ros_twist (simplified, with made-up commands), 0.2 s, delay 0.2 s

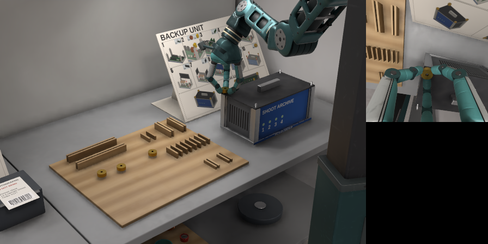R 540 143 140, 0 0 -100, 19 -98 0, 20, tips 0 -18 150, 16 9 150, -15 9 150. Base. Camera -926 556 816, 87 -17 -46, -19 -98 -1

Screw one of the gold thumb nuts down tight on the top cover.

twist: {linear: {x: 0.000, y: 0.000, z: 0.000}, angular: {x: 0.01, y: 0.00, z: -2.10}}
gripper: {position: 0.005}
thumb: {thumb_x: 0.000, thumb_y: -0.022, thumb_z: 0.015}
index: {index_x: 0.042, index_y: 0.023, index_z: 0.028}
middle: {middle_x: -0.038, middle_y: 0.024, middle_z: 0.026}
cmd_vel: {linear: {x: 0.000, y: 0.000}, angular: {z: 0.00}}
